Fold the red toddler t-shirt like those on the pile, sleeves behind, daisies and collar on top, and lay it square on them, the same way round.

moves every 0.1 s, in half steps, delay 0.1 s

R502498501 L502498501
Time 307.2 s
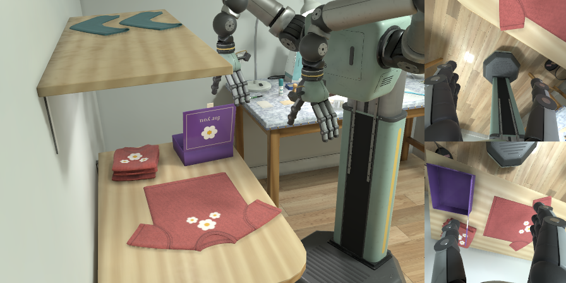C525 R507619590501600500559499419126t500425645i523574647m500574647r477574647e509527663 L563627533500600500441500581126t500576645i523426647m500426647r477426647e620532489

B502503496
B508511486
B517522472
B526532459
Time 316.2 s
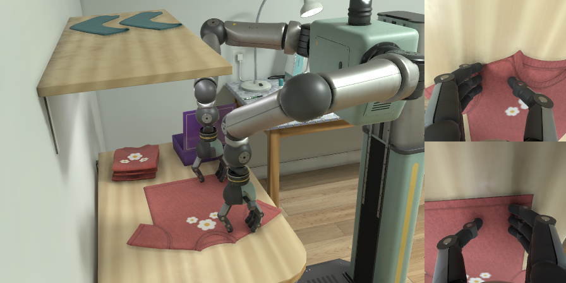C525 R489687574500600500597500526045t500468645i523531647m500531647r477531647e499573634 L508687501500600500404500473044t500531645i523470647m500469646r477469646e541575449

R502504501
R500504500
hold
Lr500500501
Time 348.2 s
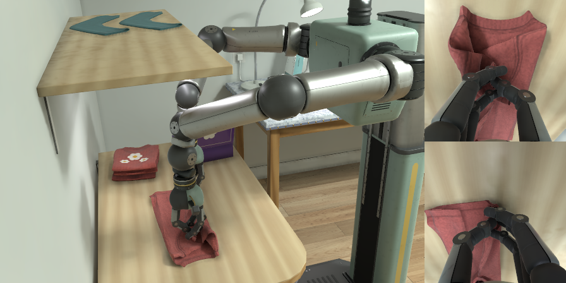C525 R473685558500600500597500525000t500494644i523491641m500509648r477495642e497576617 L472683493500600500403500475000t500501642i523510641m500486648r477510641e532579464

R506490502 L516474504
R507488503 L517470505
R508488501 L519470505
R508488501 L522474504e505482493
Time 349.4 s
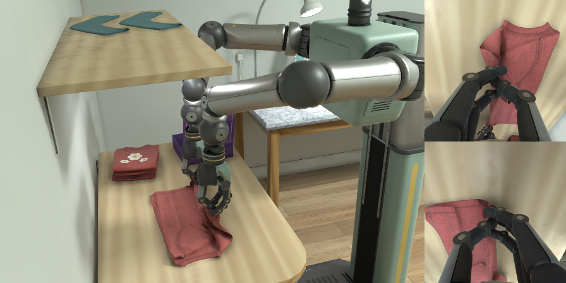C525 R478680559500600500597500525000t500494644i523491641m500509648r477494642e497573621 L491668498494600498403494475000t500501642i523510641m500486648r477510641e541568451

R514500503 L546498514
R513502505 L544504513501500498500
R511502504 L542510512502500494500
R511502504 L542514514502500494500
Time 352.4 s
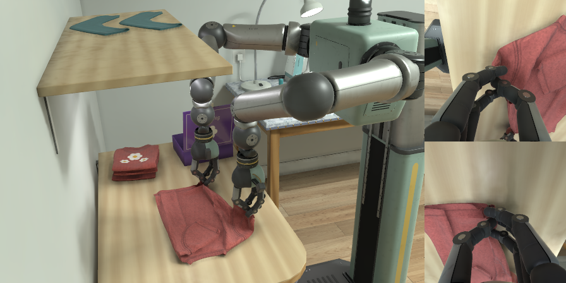C525 R485682561500600500597500525000t500494644i523491641m500509648r477494642e497574624 L514677507500600500403500474000t500501642i523510641m500486649r477510641e542574447

R498496499 L479496494
R496498499 L476496495
R494498500 L476496495
R496498500 L474496494
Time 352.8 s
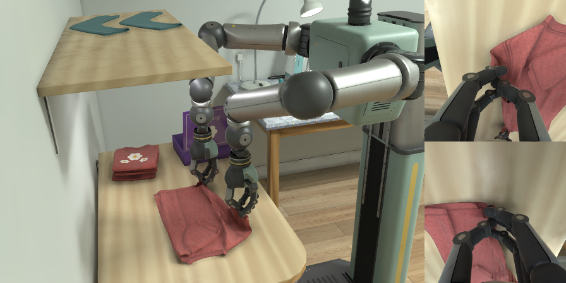C525 R484682561500600500597500525000t500494644i523491641m500509648r477494642e497574624 L509676506500600500403500474000t500501642i523510641m500486649r477510641e542573448

R496496499 L472496494
R494496498 L473498492
R494498498 L473498492
R494498498 L473498492
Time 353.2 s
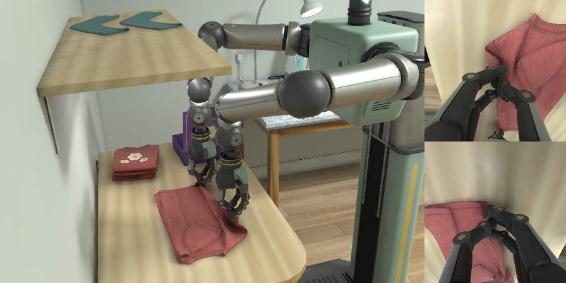C525 R483682561500600500597500525000t500494644i523491641m500509648r477494642e497574624 L503676504500600500403500474000t500501642i523510641m500486649r477510641e541573449

R494498500 L472498494
R494498500m500481492 L474500494e489498517
R496500499 L474500494e488498519
R496502499 L472502494
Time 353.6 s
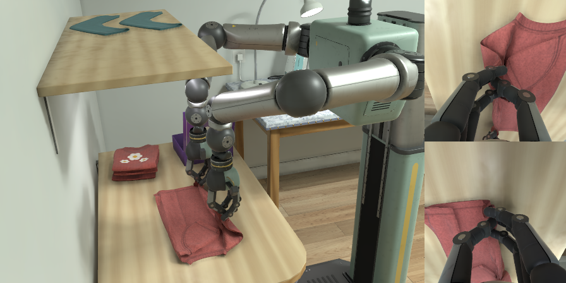C525 R481682560500600500597500525000t500494644i523491641m500509648r477494642e497574623 L497676502500600500403500474000t500501642i523510641m500486649r477510641e539573452

R494502500 L473504492
R494502500 L473504492
R496502499 L477504493
R498500499 L483502495
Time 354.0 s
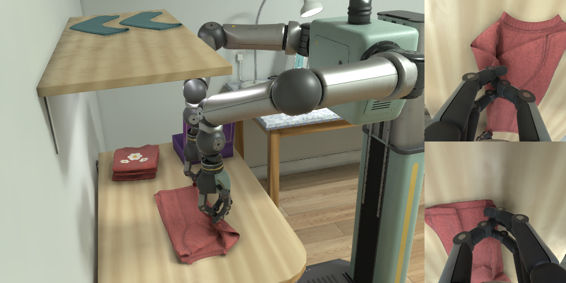C525 R479683560500600500597500525000t500494643i523491641m500510649r477494642e497574622 L490677500500600500403500474000t500501642i523510641m500486649r477510641e538573454

R498500499 L488500497
hold
L500500500
hold
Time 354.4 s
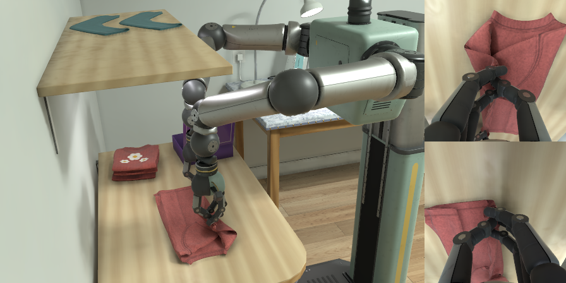C525 R479683560500600500597500525000t500494643i523491641m500510649r477494642e497575621 L487677500500600500403500474000t500501642i523510641m500486649r477510641e537574455

hold
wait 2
L500500500
R502500501 L496502499
R500502500 L494504500
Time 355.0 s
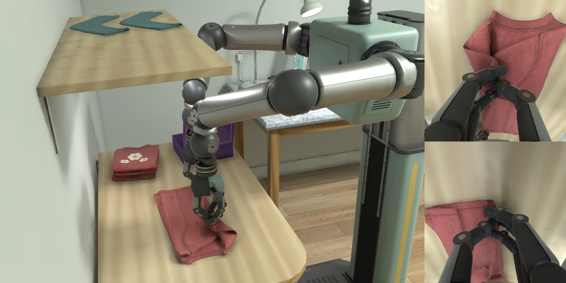C525 R479683560500600500597500525000t500494643i523491641m500510649r477494642e497575621 L486678499500600500403500474000t500501642i523510641m500486649r477510641e537574456

L494504500
R500500500 L494506500
R500502500 L492506499
L491506501
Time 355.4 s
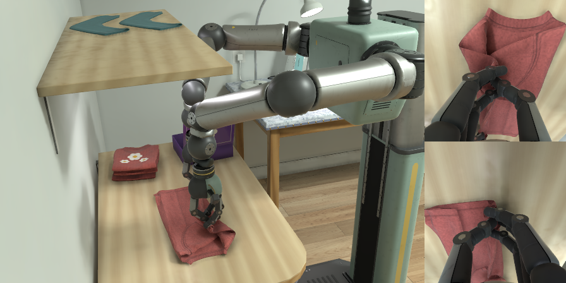C525 R478684560500600500597500525000t500494643i523491641m500510649r477494642e497575621 L484679499500600500403500474000t500501642i523510641m500486649r477510641e536575457

R500502500 L491506501
R500502500 L494506500
L494506500
R502500501 L494504500
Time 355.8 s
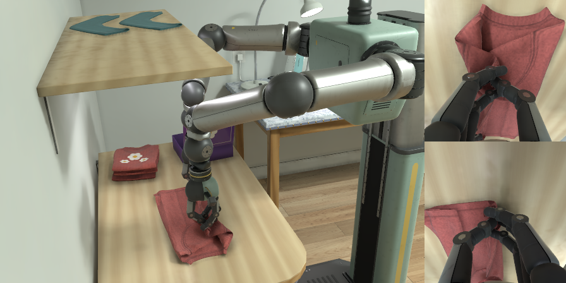C525 R478684560500600500597500525000t500494643i523491641m500510649r477494642e497575621 L482681499500600500403500474000t500501642i523510641m500486649r477510641e535576458

R500500500
L500500500
hold
hold
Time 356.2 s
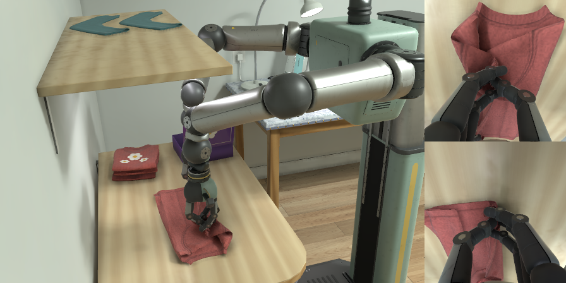C525 R477685560500600500597500525000t500494643i523491641m500510649r477494642e497576621 L481682499500600500403500474000t500501642i523510641m500486649r477510641e534577459

hold
Rt500514492i500502501m500484493r500502501 Lt500490493i500497501m500517493r500497501
Rt500501497i500514504m500495496r500513503 L500498500t500503499i500485504m500507496r500485504
Rt500487501i500522505m500509498r500522505 Lt500518503i500472506m500495498r500475505
Rt500481502i500525504m500512498r500525504 Lt500523503i500477504m500491498r500472504
Rt500479503m500514499r500519503 Lt500524504m500489499
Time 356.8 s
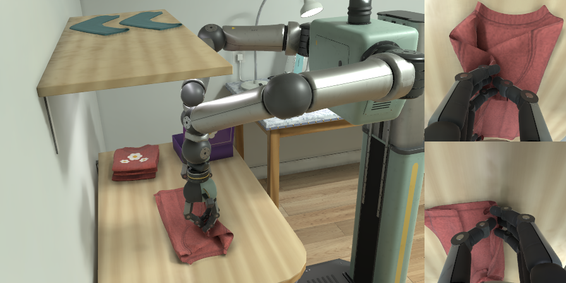C525 R477685560500600500597500525004t500490643i523505645m500512647r477508645e497576621 L481682499500600500403500474004t500508642i523494645m500486647r477495645e534577459

Rt500487501i500515501m500509500 Lt500514502i500487501m500493500r500486501
Rt500494500m500504500 Lt500506501i500491501
Rt500499500 Lt500501500
R500498500
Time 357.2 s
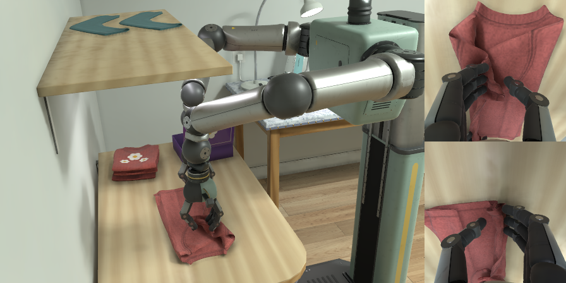C525 R477685560500600500597500525031t500475645i523522646m500523646r477522647e497576621 L481682499500600500403500474030t500525645i523479647m500477646r477478646e534577459

L500498500
R498498499 L498498499
L498498499
R498500499
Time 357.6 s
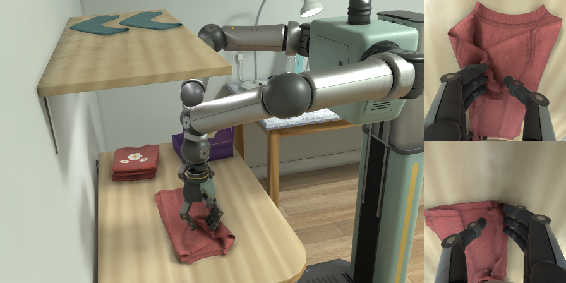C525 R477685559500600500597500525030t500475645i523523647m500523646r477522647e497576620 L480682499500600500403500474030t500525645i523478647m500477646r477477646e534577460

L500498500
R500498500
L500498500
R500498500
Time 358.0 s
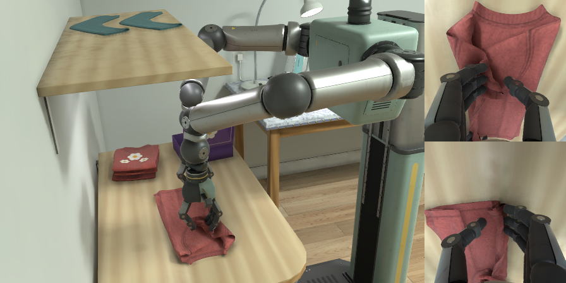C525 R476685559500600500597500525030t500475645i523523647m500523646r477522647e497576620 L480681499500600500403500474030t500525645i523478647m500477646r477477646e534577460

hold
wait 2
R498498499 L496498499
R496498499 L493498497
R493498497 L490500498
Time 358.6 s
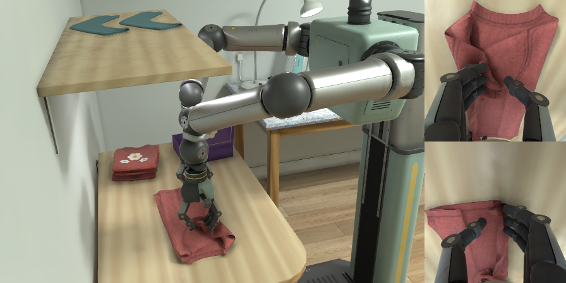C525 R476685559500600500597500525030t500475645i523523647m500523646r477522647e497576620 L479681499500600500403500474030t500525645i523478647m500477646r477477646e534577460

R490498498 L486500497
R488498497 L484500496
R488498497 L483500495
R486498497 L483498495
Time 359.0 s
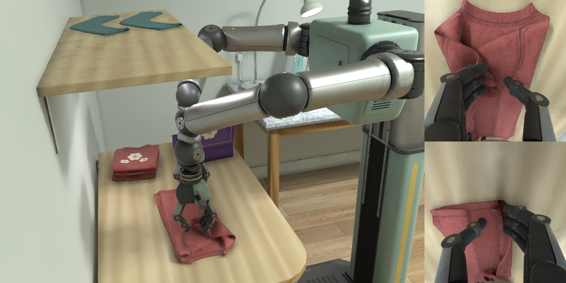C525 R473685559500600500597500525030t500475645i523523647m500523646r477522647e497576619 L475682498500600500403500474030t500525645i523478647m500477646r477477646e533578462

R486498497 L481498495
R484498496 L480500496
R484498496 L480500496
R486498497 L480500496
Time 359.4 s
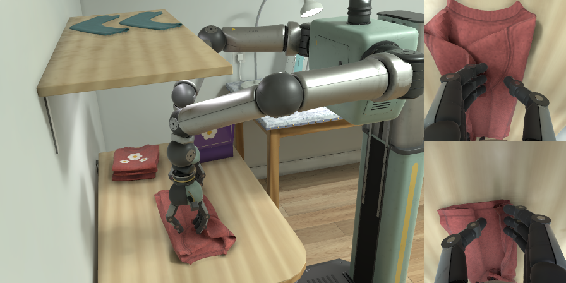C525 R469685558500600500597500525030t500475645i523523647m500523646r477522647e496576617 L471682497500600500403500474030t500525645i523478647m500477646r477477646e531578466

R486498497 L480498496
R486498497 L483498495
R486498497499500502500 L484498496
R488498497 L486500497
